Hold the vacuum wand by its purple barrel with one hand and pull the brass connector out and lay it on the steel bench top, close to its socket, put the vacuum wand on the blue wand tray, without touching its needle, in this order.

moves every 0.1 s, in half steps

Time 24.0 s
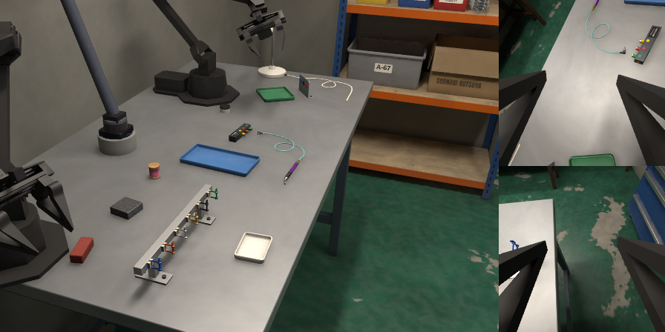C528 R424609399570558459451497413066 L515603627534566433408539492066

R501494498498500499461 L503492499499500497460
R508488507493494501500 L506488494499500497460
R516482520485484506500 L511482485499502497461
R536474543473466512500 L514478471502504497500
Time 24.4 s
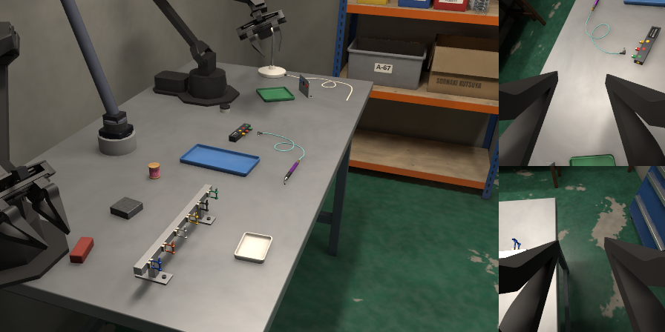C528 R426609401571559460455494411037 L515602626533566433408539493040

R557468566461446520500 L516478456504506497500
R574468585451430523500 L515482444504506500500
R584470600445420524500 L516486438504508500500
R590478610443412523500 L518492432504510500500
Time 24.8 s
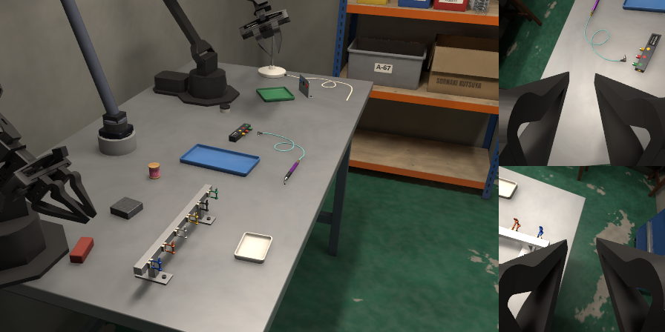C528 R436607414575561474492470405027 L517601618530569434407538497024

R594488615444408522500 L520496428504510500500
R596496618444406519500 L521500427506510501500
R600504620445406517500 L519502426506510501500
R602504621443406512500 L519504426506512501500
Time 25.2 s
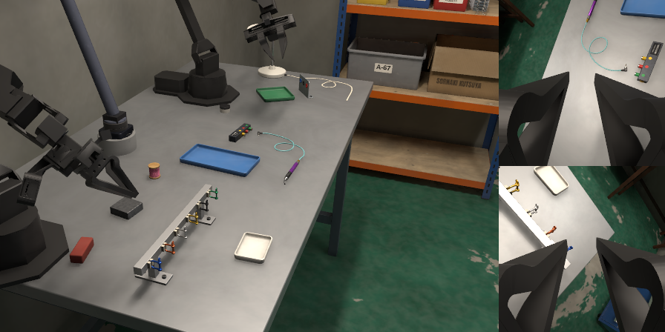C528 R450608433575565494541446426027 L519603608525572435407536503024

R602502621443404507500 L518508427506512501500
R599502622442404504500 L520510428506510501500
R597506621443404500500 L519514430506510501500
R594510622445404496500 L518516432504510500500
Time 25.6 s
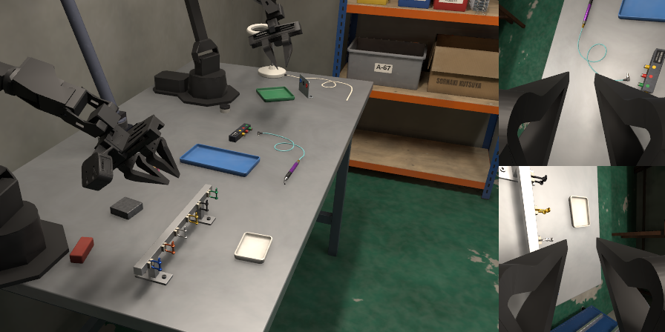C528 R465610451571569512570433476027 L521606598520575437406533510024

R594512622446404495500 L519518433504510500500
R593514624449404492500 L519520433504510500500
R593516624450404490500 L517522434506510501500
R592520623452404487500 L514524434506510501500
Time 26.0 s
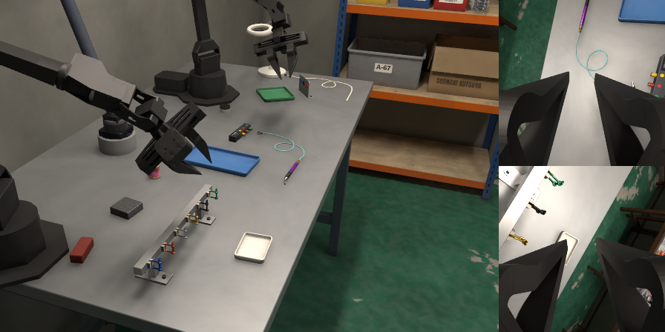C528 R478614470563573527565432534027 L523611589515578439407531517024

R591522620453404485500 L514526434505510503500
R591524620454402483500 L514528434503510502500
R590526617456402480500 L513528436503510502500
R590528617457402478500 L512530438504510500500
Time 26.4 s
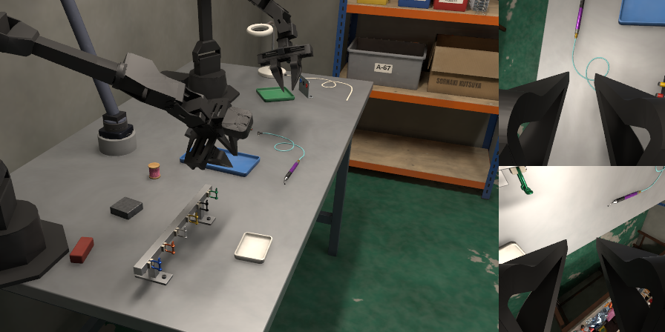C528 R492619487551577538528443577027 L525616580510581442407528523024

R589530619458402477500 L513530441506510501500
R589532619460400473500 L513534441506510501500
R588534621461400471500 L510536441505510503500
R586538617464398471500 L506538444505512503500
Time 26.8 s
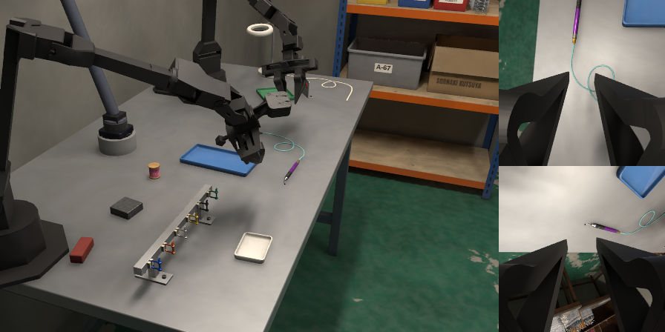C528 R505626504539581545474463589027 L526623572506583445408525528024

R584540616465400469500 L505538443505512503500
R579544613468402468500 L504538445506512501500
R576544609472406468500 L504538447506512501500
R566542599475414470500 L502534455503510502500
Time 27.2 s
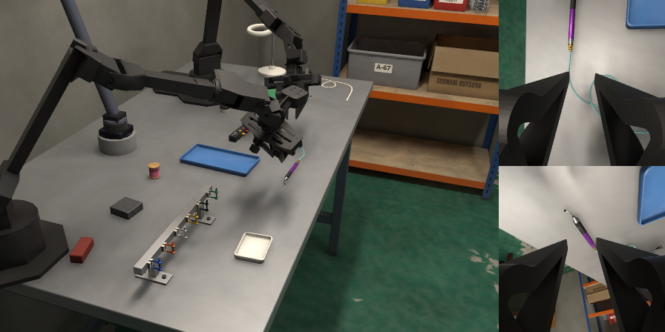C528 R517635521527584547427486567027 L526631565501586448409522535024

R553538585480426475500 L503528463503508502500
R537530564487444479500 L503520470502506501500
R526520544491460483500 L502512476
R518508529495474488500 L501504482
